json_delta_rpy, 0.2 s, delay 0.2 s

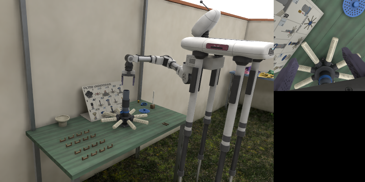R 729 181 287, 0 0 -100, -66 -75 0, 84. Base. Camera -531 1436 744, 65 -71 -28, -72 -69 6

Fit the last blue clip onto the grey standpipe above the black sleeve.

{"arm": {"position": {"x": 10.6, "y": -47.1, "z": -33.9}, "rotation": {"roll": 0.1, "pitch": 0.0, "yaw": -6.5}}}
